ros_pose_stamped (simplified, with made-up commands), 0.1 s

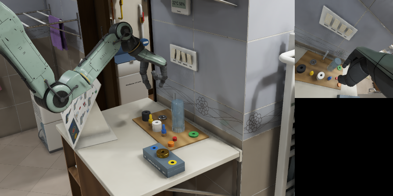R 655 101 245, -1 1 -100, 96 -27 -1, 17, tips 19 31 149, 20 82 151, 8 52 90, -14 48 80. Base. Camera 6 -1056 753, 43 81 -39, 87 -49 -7
pose: {position: {x: 0.6549, y: 0.1010, z: 0.2447}, orientation: {x: -0.798, y: -0.603, z: 0.002, w: 0.005}}
gripper: {position: 0.0169}
thumb: {thumb_x: 0.0192, thumb_y: 0.0312, thumb_z: 0.1489}
index: {index_x: 0.0200, index_y: 0.0822, index_z: 0.1505}
middle: {middle_x: 0.0079, middle_y: 0.0522, middle_z: 0.0895}
ring: {ring_x: -0.0137, ring_y: 0.0482, ring_z: 0.0798}
base: {forward: 0.0000, left: 0.0000, turn_left: 0.000}

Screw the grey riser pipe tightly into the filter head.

pose: {position: {x: 0.6768, y: 0.0562, z: 0.2336}, orientation: {x: -0.804, y: -0.595, z: 0.001, w: -0.001}}
gripper: {position: 0.0129}
thumb: {thumb_x: 0.0202, thumb_y: 0.0355, thumb_z: 0.1479}
index: {index_x: 0.0204, index_y: 0.0775, index_z: 0.1490}
middle: {middle_x: 0.0083, middle_y: 0.0527, middle_z: 0.0894}
ring: {ring_x: -0.0137, ring_y: 0.0482, ring_z: 0.0799}
base: {forward: -0.0001, left: 0.0000, turn_left: 0.000}
